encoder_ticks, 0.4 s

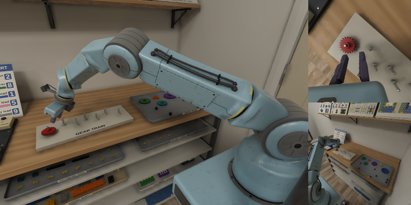R joints -49 64 -24 59 37 45 122, 635 501 90, 27 40 -88, 83 -55 0, 28. Torso joints 524. Camera -67 413 455, 79 -42 -45, -47 -88 1
1485,2776,1771,2721,2464,2557,3437,28,524

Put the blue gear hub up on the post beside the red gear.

1534,2672,1776,2958,2556,2426,3423,28,524
